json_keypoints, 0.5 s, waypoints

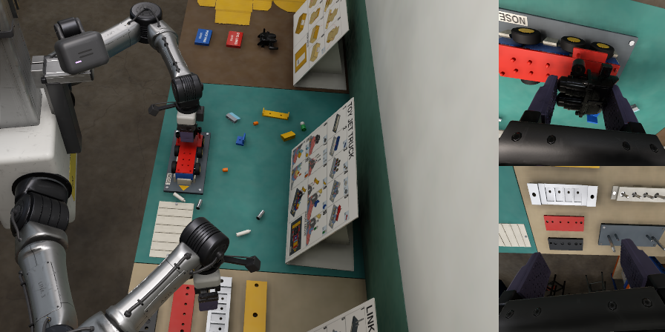R 391 -429 1075, 0 0 -100, 0 -100 0, 94. L 409 179 910, 0 0 -100, 22 98 0, 60. Base. Camera 334 -1005 2194, 14 62 -78, 99 -16 5
{"right": {"points": [390.5, -428.8, 1194.7, 390.5, -372.0, 1074.7, 390.6, -486.0, 1074.8]}, "left": {"points": [409.2, 178.6, 1030.1, 417.3, 217.6, 910.0, 400.1, 139.4, 910.1]}, "base": [0.0, 0.0, 0.000]}

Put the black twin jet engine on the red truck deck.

{"right": {"points": [390.5, -428.8, 1194.8, 390.6, -372.0, 1074.7, 390.7, -486.0, 1074.8]}, "left": {"points": [410.4, 178.0, 1019.7, 417.2, 212.3, 899.6, 402.6, 143.6, 899.7]}}
